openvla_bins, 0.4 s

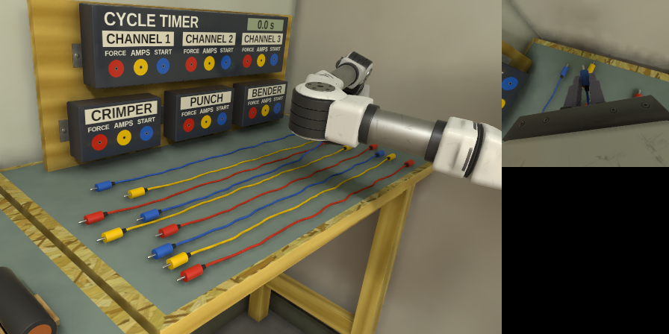R 274 -174 1236, 5 33 94, 98 15 -11, 15. Base. Camera 378, 9 -92 -38

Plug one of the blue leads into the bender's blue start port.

99 122 126 134 74 106 0 128 128 128
